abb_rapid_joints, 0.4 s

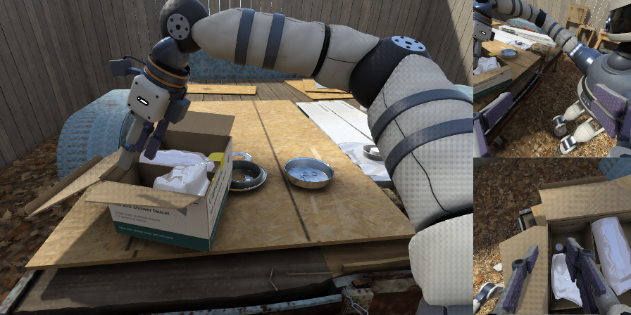R joints -31 125 -109 92 108 71 10, 532 -257 284, 42 25 -87, 44 -90 -5, 46. L joints 142 51 84 97 -10 -77 123, 331 68 399, -40 -81 -42, -92 36 17, 120. Torso joints 371. Camera 129 -69 487, 58 -67 -46, -75 -66 0
T_ROB_R: MoveAbsJ [-30.7,125.1,-109.3,91.7,107.9,70.8,10.1], vmax, fine, tool0;
T_ROB_R: g_MoveTo 46.5;
T_ROB_L: MoveAbsJ [142.2,50.7,83.7,96.6,-9.8,-77.4,122.6], vmax, fine, tool0;
T_ROB_L: g_MoveTo 120.0;
Set_torso [370.8];

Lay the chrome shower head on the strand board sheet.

T_ROB_R: MoveAbsJ [-36.7,140.5,-110.5,65.1,112.1,81.0,1.3], vmax, fine, tool0;
T_ROB_L: MoveAbsJ [142.2,50.8,83.7,96.7,-9.8,-77.4,122.6], vmax, fine, tool0;
